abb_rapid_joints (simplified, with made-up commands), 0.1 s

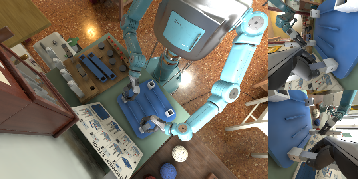R joints 34 15 -48 97 5 -53 -26, 563 -48 872, 65 -26 -72, 40 92 3, 19, tips 16 30 124, 22 64 125, 5 64 124. L joints 59 24 -51 48 105 -57 -134, 644 149 870, 64 -28 -71, 39 92 -1, 19, tips 14 -30 124, 21 -63 125, 4 -64 125. Torso joints 330. Base. Camera 769 93 1732, -29 -14 -95, -60 79 7
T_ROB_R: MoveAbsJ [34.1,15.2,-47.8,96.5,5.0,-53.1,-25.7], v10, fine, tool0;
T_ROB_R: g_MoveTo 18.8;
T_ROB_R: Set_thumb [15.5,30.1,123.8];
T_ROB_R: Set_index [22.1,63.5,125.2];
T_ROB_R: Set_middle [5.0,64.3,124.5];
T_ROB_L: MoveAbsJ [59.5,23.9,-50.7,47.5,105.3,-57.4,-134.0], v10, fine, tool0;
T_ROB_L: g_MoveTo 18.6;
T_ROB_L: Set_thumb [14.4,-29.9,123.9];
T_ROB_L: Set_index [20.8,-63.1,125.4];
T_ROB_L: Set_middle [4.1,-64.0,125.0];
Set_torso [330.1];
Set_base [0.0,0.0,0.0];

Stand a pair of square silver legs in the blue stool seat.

T_ROB_R: MoveAbsJ [33.7,15.2,-47.9,95.8,4.6,-52.1,-25.6], v60, fine, tool0;
T_ROB_R: g_MoveTo 4.1;
T_ROB_R: Set_thumb [17.6,50.3,116.7];
T_ROB_R: Set_index [20.3,49.4,119.9];
T_ROB_R: Set_middle [5.0,56.5,121.3];
T_ROB_L: MoveAbsJ [59.3,23.3,-50.5,46.2,105.4,-57.5,-135.1], v60, fine, tool0;
T_ROB_L: g_MoveTo 3.7;
T_ROB_L: Set_thumb [16.2,-51.8,116.0];
T_ROB_L: Set_index [20.1,-47.3,120.0];
T_ROB_L: Set_middle [4.5,-57.1,122.7];
